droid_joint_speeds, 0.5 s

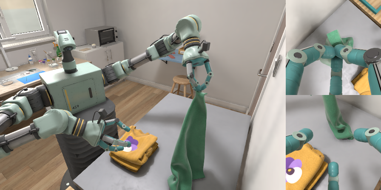R joints 95 44 -84 127 -132 49 -28, 505 -4 1027, 50 73 -46, 57 -68 -46, 67, tips 0 -41 147, 36 21 147, -36 21 147. L joints 127 42 -96 73 -98 91 -84, 628 253 1202, 56 -32 -76, -10 -94 32, 1, tips 0 9 144, 4 -2 141, -12 -1 143. Torso joints 253. Base. Camera 907 -240 1483, -67 55 -50, 65 76 -2

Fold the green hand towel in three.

[-0.16, -0.25, -0.07, -0.30, 0.06, -0.37, -0.16, 0.45, 0.000, -0.011, 0.000, 0.006, 0.004, 0.000, -0.006, 0.003, 0.000, 0.01, -0.01, 0.00, -0.02, 0.00, 0.01, -0.01, 0.91, 0.000, 0.000, 0.000, 0.000, 0.000, 0.000, 0.000, 0.000, 0.000, -0.005, 0.000, 0.000, 0.000]
